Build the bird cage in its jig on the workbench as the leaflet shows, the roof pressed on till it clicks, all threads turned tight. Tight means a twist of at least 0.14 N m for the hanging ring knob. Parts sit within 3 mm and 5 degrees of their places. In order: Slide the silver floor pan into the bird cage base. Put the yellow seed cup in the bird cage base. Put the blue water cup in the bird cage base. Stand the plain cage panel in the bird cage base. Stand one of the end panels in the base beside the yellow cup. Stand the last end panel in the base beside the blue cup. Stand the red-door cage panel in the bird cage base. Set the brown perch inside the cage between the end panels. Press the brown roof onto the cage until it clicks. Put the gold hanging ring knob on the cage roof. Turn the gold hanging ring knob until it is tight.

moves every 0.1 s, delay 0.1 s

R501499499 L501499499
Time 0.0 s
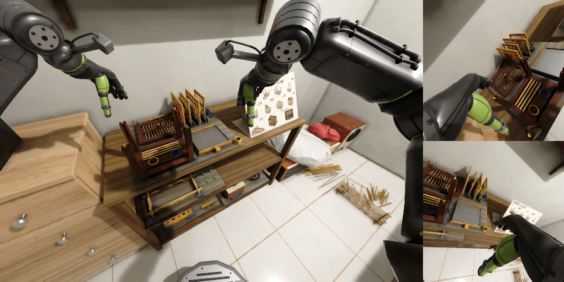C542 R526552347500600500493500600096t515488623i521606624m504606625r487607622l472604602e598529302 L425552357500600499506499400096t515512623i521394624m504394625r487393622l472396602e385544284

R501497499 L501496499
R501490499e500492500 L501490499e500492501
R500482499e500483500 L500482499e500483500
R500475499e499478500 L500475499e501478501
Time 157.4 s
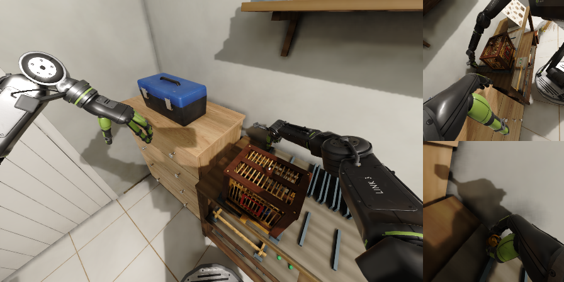C542 R585640404500600500547500588017t515530624i524562625m506564625r490541558l479541553e587564311 L437571335500600499400500493096t515512623i521394624m504394625r487393622l472396602e382559280

R482469480501474500500
R481472479501472501500
R480473480500470501500
R480473481500470501500
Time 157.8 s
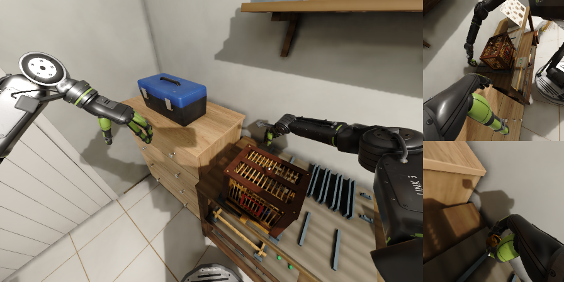C542 R578628397500600501513499599017t515530624i524562626m506564625r490542556l478542551e600553304 L437571336500600499400500493096t515512623i521394624m504394625r487393622l472396602e382559280

R479472481500470501500
R480472481501470501500
R480473480501470501500
R480474480500471501500e505499496
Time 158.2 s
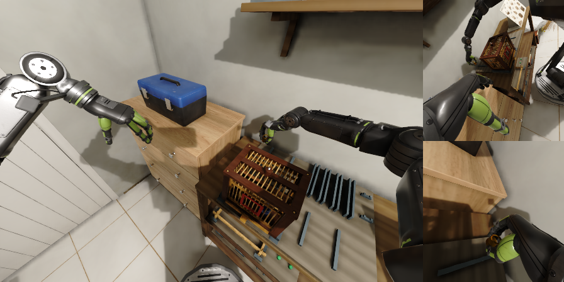C542 R568615389499600502464498593017t515530624i524562626m506564625r490542556l478542551e610551296 L437571336500600499400500493096t515512623i521394624m504394625r487393622l472396602e382559281

R480475480499471501500e501500500
R481476481499470502500e499500500
R480478481499470503500
R480477481499471503500
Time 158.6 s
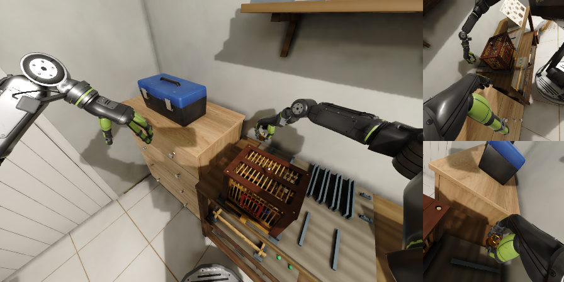C542 R561606381498600501431498573017t515530624i524562626m506564625r490542556l478542551e610550296 L437571336500600499400500493096t515512623i521394624m504394625r487393622l472396602e382559281

R480478480498470502500m499493497r500501499
R480479480498470502500
R479480481497471502500
R480481481497471501500
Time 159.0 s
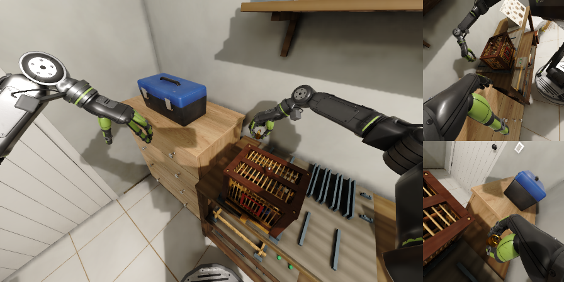C542 R552597373495600498407496536017t515530624i524562626m506564625r490542556l478542551e607550299 L437571336500600499400500493096t515512623i521394624m504394625r487393622l472396602e382559281

R479483480498471501500e479495515
R478484478498471501500e478494515
R478485477499471500500e477493515
R478487477499471500500e476494514
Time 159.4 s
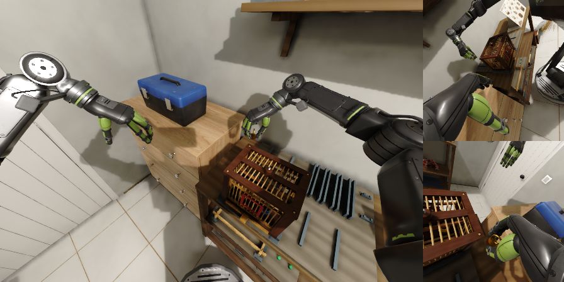C542 R543590365496600493400495493017t515531624i524562626m505564625r490543556l478542551e599549305 L437571336500600499400500493096t515512623i521394624m504394625r487393622l472396602e382559281

R478489476500471500500
R477489476501471500500
R476492475502471500500
R476493474502472500500
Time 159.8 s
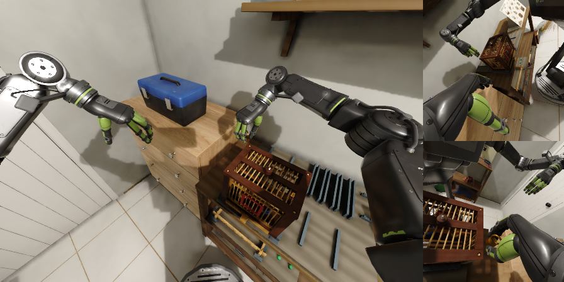C542 R533585355500600493413496451017t515531624i524562626m505564625r490543556l478542551e591546310 L437571336500600499400500493096t515512623i521394624m504394625r487393622l472396602e382559281

R477494473502472500500e480496508
R477494473503471501500e479494508
R477495474503471502500e479496507
R478496475502473502500e478497507
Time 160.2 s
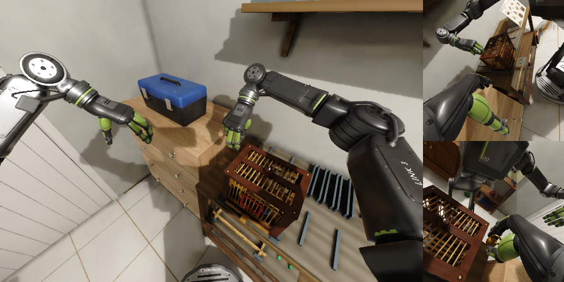C542 R523583344501600498442499418017t515531624i524562626m505564625r490543556l478542551e583545313 L437571336500600499400500493096t515512623i521394624m504394625r487393622l472396602e382559280

R482495478501477502500
R488496484501484501500
R494498491501492501500
hold
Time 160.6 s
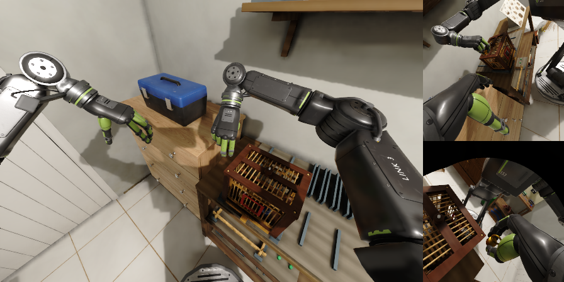C542 R514581335500600501473500404017t515531624i524562626m505564625r490543556l478542551e576544315 L437571336500600499400500493096t515512623i521394624m504394625r487393622l472396602e382559281

R502499499499500500500t500512497
hold
R501499499500500500500
hold
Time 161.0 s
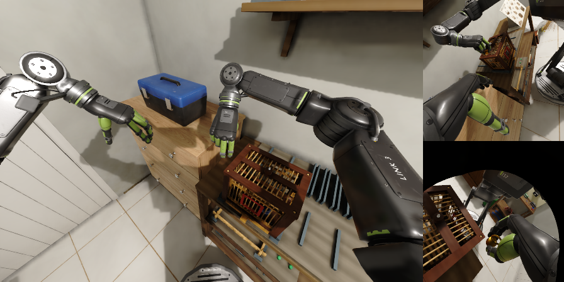C542 R514581335500600500475500403017t514530624i524562626m505564625r490543556l478542551e575544316 L437571336500600499400500493096t515512623i521394624m504394625r487393622l472396602e382559281

hold
hold
R502499499
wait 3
B500500496
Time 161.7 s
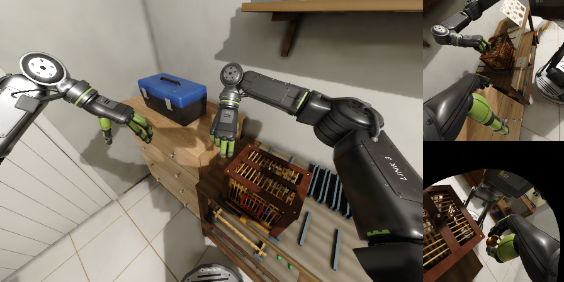C542 R514581335500600500475500403017t514530624i524561626m505564625r490543556l478542551e575544316 L437571336500600499400500493096t515512623i521394624m504394625r487393622l472396602e382559281

B500500483
B500500466
Rt502513497m501494498 B500500451
B500500441
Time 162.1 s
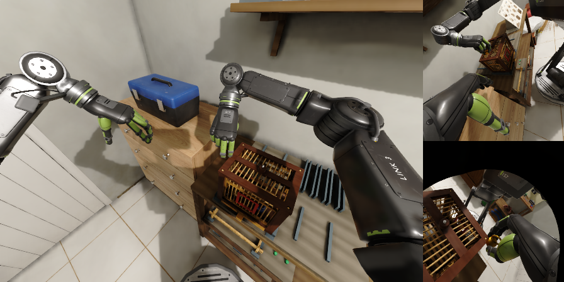C542 R514581335500600500475500403017t514530624i524561626m506564625r490543556l478542551e574544317 L437571336500600500400500493096t515512623i521394624m504394625r487393622l472396602e382559279

B500500435
B500500436
B500500444
R500499498 B500500456
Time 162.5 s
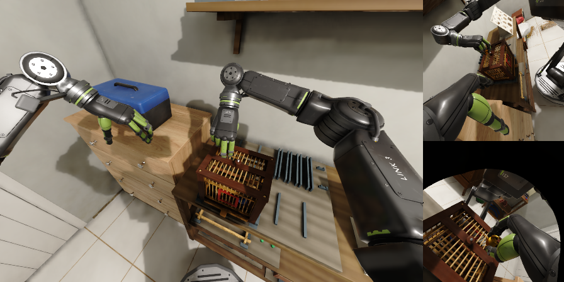C542 R514581335500600500475500403017t514530624i524561626m507564625r490543556l478542551e573544317 L437571336500600499400500493096t515512623i521394624m504394625r487393622l472396602e381559278

B500500472
hold
hold
R500500499 B500500500
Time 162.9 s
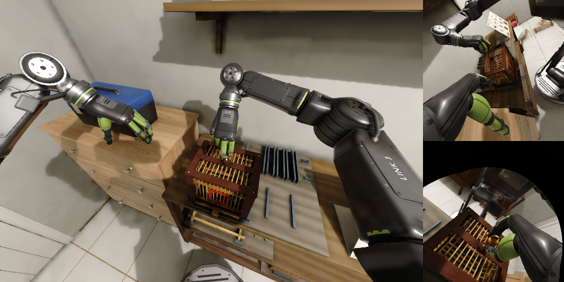C542 R514581335499600500475500403017t514530624i524561626m507564625r490543556l478542551e575544316 L437571336500600499400499493096t515512623i521394624m504394625r487393622l472396602e382559281

R501504499500499500500
R502509500500498500500
R501511500501498500500t503513496i498492497
R501510500501498501500
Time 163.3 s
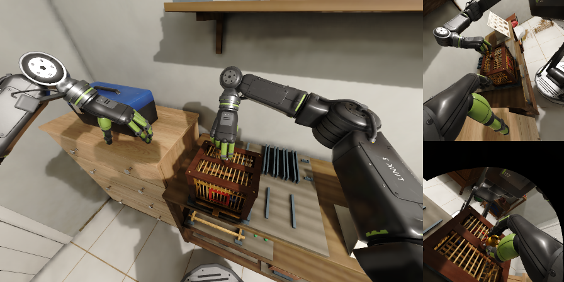C542 R514584335500600500477500403017t514530624i524561626m507564625r490543556l478542551e575545316 L437571336500600499400500493096t515512623i521394624m504394625r487393622l472396602e382559281

R501506499
hold
hold
hold
hold
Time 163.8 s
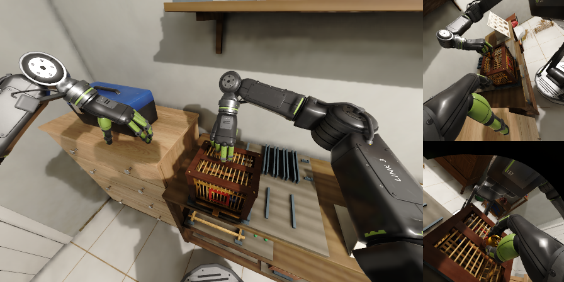C542 R514587335499600501478501402017t515530624i524562625m507564625r490543556l478542551e575547316 L437571336500600499400500493096t515512623i521394624m504394625r487393622l472396602e382559281

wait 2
R502500500498500502500
R503502500497500504500
R503503499497500503500
R502503499
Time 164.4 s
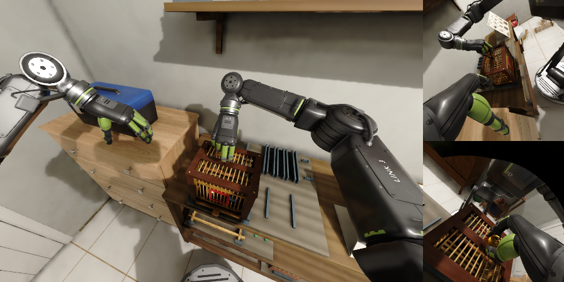C542 R514588336495600498478497402017t515530624i524562625m507564625r490543556l478542551e576548316 L437571336500600499400500493096t515512623i521394624m504394625r487393622l472396602e382559281

R501503499
R501504499
R501504498
R501504499501502500500
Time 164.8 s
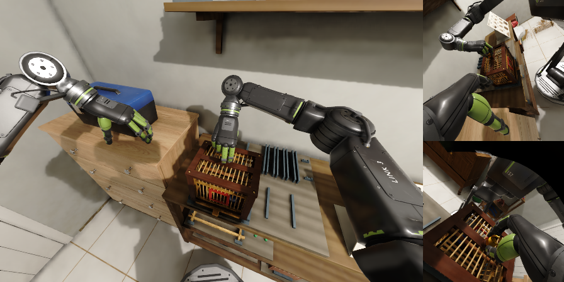C542 R514589336495600497478496402017t516530624i524562625m507563625r490543556l478542551e576549316 L437571336500600499400500493096t515512623i521394624m504394625r487393622l472396602e382559281

R501502499501514500500
R501501498500528500500e525501492
R501501498500540501500t500513497i499492498
R501501498500548501500e544500481
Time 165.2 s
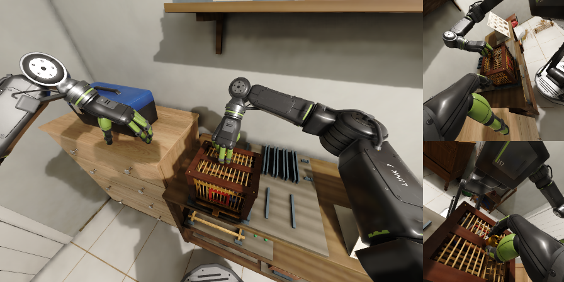C542 R514591336495600499452497412017t515530624i524561625m507563625r490543556l478542551e581550314 L437571336500600499400500493096t515512623i521394624m504394625r487393622l472396602e382559281

R501501498500552500500
R501501499500552500500e540494476
R500501499500551501500t503513496
R500501499501550501500e530485476
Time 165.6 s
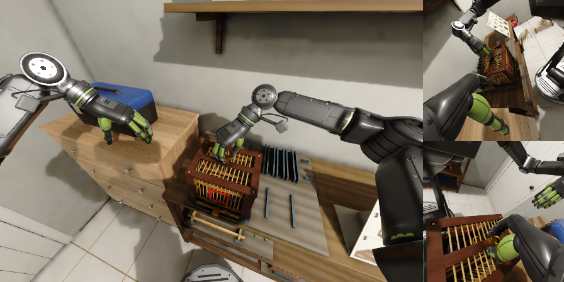C542 R514590336496600504403497477017t513530624i524561625m507564625r490543556l478542551e603547303 L437571336500600500400500493096t515512623i521394624m504394625r487393622l472396602e382559281

R500501499501546501500e519477481
R500501499500540501500
R500501499500538500500
R500501499500537500500e498478496
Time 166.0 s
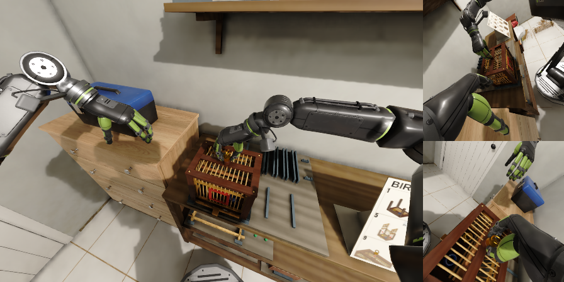C542 R514590336499600506408497539017t514530624i524561625m507564625r490543556l478542551e608538297 L437571336500600499400500493096t515512623i521394624m504394625r487393622l472396602e382559281

R500501499500536500500
R501501499500537500500t504513497
R501501499500540500500
R500501499500542500500e472487517
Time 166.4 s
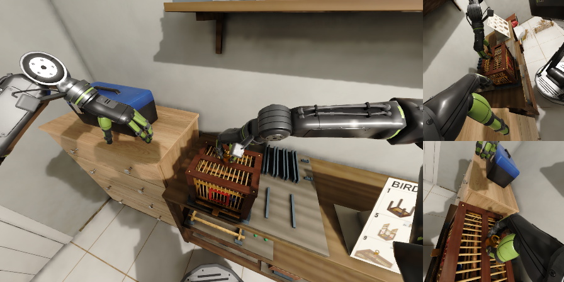C542 R514590336501600505436496577017t515530624i525561625m507564625r490543556l478542551e606533297 L437571336500600499400500493096t515512623i521394624m504394625r487393622l472396602e382559281

R500501499500546499500
R500501499500550499500
R500501500501552499500e446487523
R501501500501552499500
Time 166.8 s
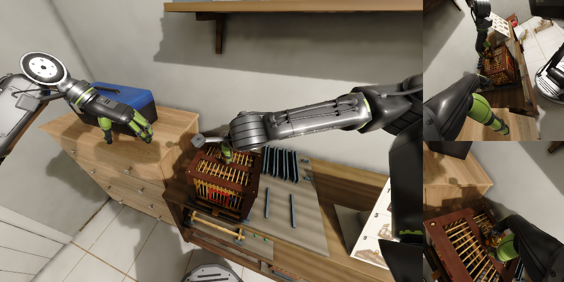C542 R514590336504600503511496599017t515530624i525561625m507564625r490543556l478542551e585526308 L437571336500600499400500493096t515512623i521394624m504394625r487393622l472396602e382559281

R501501500500552499500e447491514
R501501500500552499500e446479504
R501501500500546499500e455481500
R501500499500538499500
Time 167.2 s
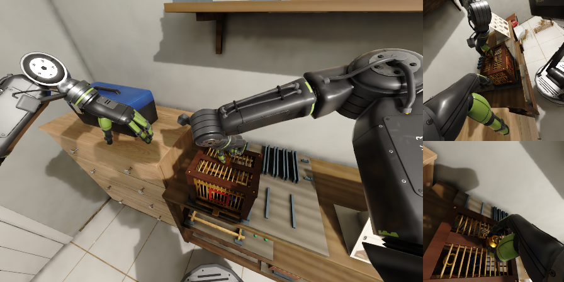C542 R514590336505600500574496567017t515530624i524561625m507563625r490543556l478542551e565519311 L437571336500600499400500493096t515512623i521394624m504394625r487393622l472396602e382559281

R501501499500524500500
R501501499500510500500
hold
hold
